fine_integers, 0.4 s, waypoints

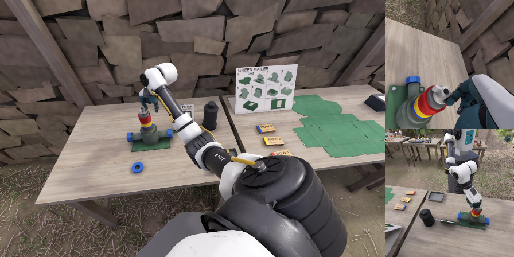R 598 -330 246, 0 0 -100, 95 32 0, 27, tips 15 16 124, 16 72 125, 6 43 74, -10 40 67, -21 39 60. Head -45 47. Camera 49 -61 737, 47 -48 -74, -71 -70 0
59848,-32989,24631,-18361,-25479,42,2677,1500,1595,12431,1603,7223,12505,578,4320,7432,-998,4017,6651,-2150,3891,5953,-7907,8259

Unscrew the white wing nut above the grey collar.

61874,-29807,24578,-18406,-25457,60,2919,1526,1558,12471,1413,7771,12550,575,4328,7437,-991,4022,6613,-2156,3872,5936,-7885,8260
